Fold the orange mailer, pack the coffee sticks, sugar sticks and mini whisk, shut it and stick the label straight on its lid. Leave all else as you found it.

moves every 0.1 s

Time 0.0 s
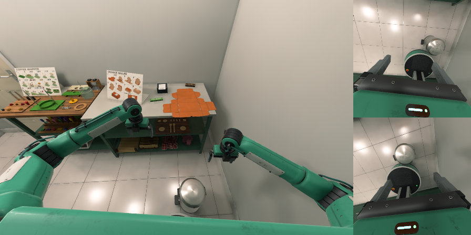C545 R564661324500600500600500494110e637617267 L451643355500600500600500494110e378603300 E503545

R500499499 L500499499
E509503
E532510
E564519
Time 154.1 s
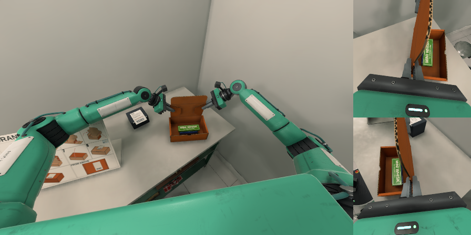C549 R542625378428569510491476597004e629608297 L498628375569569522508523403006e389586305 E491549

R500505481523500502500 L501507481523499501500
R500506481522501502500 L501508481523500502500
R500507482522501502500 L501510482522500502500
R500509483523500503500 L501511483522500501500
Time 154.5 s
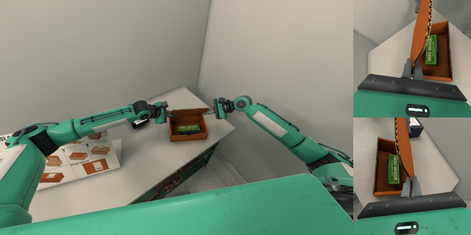C549 R543628371427559533492444583004e639608282 L499631368567559545507556417006e382590299 E491549

R499509484523500503500 L501512484522500501500
R499509485522500503500 L501512486521500501500
R499510486520500503500 L501513487520500501500
R499508490516500502500 L500511490516500501500
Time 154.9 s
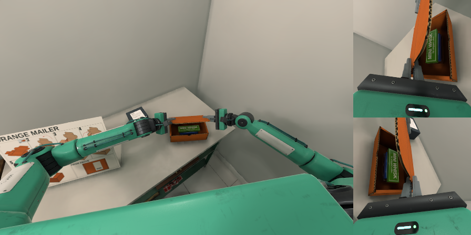C549 R543633365425545549494421562004e644610268 L500636362566544561505579438006e381607288 E491549

R499504493510500502522 L500507494510500500500
R499504495505500502500 L500504497505500500500
R499505496 L499502499
R499503497
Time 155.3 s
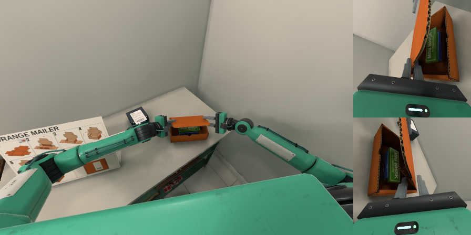C549 R543636364425540552495417556026e645611263 L500637361566540564504583444006e381613283 E491549

R500499497
R510493491
R520485484
R523475479499501498500
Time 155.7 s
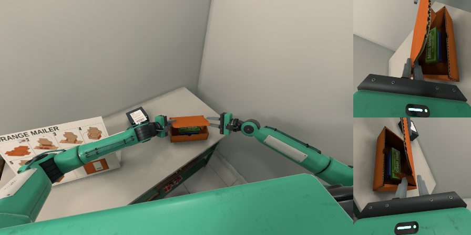C549 R549631359425540552495418556026e650604260 L500637361566540564504583444006e381613283 E491549

R518466479497502496500
R499460485495504493500e509478503
R482460493493506491500e491515516
R472470497491510488500
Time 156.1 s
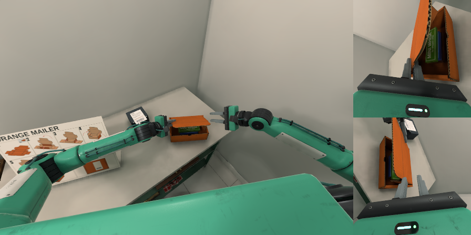C549 R547615354434554553490424564026e654594261 L500637362566540564504583444006e381613284 E491549

R467481496489512486500
R464488495488513485500
R462492493487513483500
R459495491486513482474
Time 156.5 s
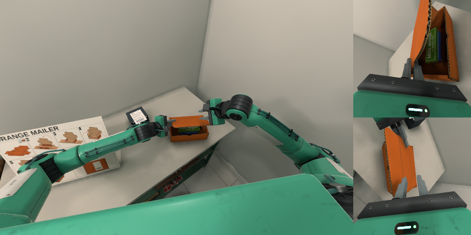C549 R531611351460576551488440579026e633612288 L500637361566540564504583444006e381613284 E491549

R459498490485513482500
R459501488485512482500e427489569
R460503488486512482500e437470562
R471506489489510486500e456469543
